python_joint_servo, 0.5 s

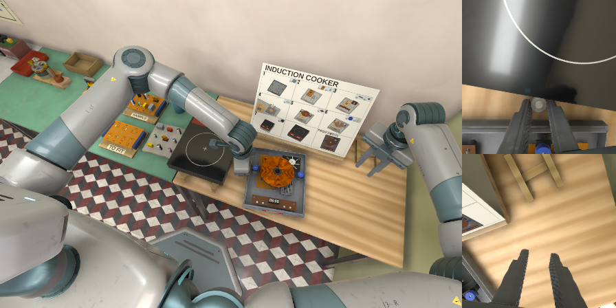R joints 92 64 -90 89 -89 93 52, 610 -497 129, -1 0 -100, -45 -89 0, 33. L joints 94 0 -108 101 87 -73 35, 495 -109 23, 7 3 -100, 91 40 7, 23. Torso joints 533. Base. Camera 146 -251 828, 43 22 -87, 40 -92 -3
right.servo_j([1.611, 1.110, -1.565, 1.549, -1.554, 1.617, 0.905])
right.gripper.move(0.033)
left.servo_j([1.648, -0.006, -1.889, 1.755, 1.522, -1.281, 0.607])
left.gripper.move(0.023)
torso.move(0.533)
base.move(0.000, 0.000, 0.000)

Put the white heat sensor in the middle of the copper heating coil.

left.servo_j([1.678, -0.001, -1.859, 1.767, 1.555, -1.303, 0.594])
left.gripper.move(0.020)
